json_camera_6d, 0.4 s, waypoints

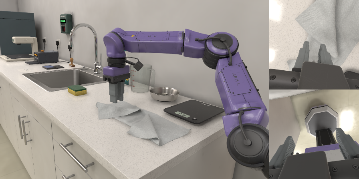R 617 53 514, -3 96 28, 66 23 -71, 94. L -67 33 773, -2 96 28, 61 -21 77, 24. Camera 1238, 3 -96 -28
{"right": {"position": [0.617, 0.053, 0.514], "rotation": [0.749, -0.161, 0.643, 0.662, 0.230, -0.713], "gripper": 0.094}, "left": {"position": [-0.067, 0.033, 0.773], "rotation": [-0.796, -0.185, 0.577, 0.605, -0.208, 0.768], "gripper": 0.024}}

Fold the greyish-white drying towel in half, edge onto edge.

{"right": {"position": [0.617, 0.053, 0.515], "rotation": [0.749, -0.162, 0.643, 0.662, 0.229, -0.714], "gripper": 0.094}, "left": {"position": [-0.122, 0.057, 0.765], "rotation": [-0.851, -0.170, 0.497, 0.524, -0.219, 0.823], "gripper": 0.024}}
